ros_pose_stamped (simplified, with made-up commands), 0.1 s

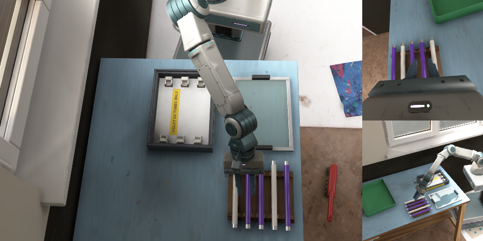R 792 297 80, 59 25 -77, 20 -97 -15, 27. Camera 1110 309 1381, -34 -18 -92, -28 95 -9
pose: {position: {x: 0.7916, y: 0.2969, z: 0.0796}, orientation: {x: -0.937, y: -0.072, z: -0.324, w: 0.106}}
gripper: {position: 0.0268}

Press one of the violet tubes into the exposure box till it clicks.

pose: {position: {x: 0.7911, y: 0.2972, z: 0.0797}, orientation: {x: -0.937, y: -0.073, z: -0.324, w: 0.107}}
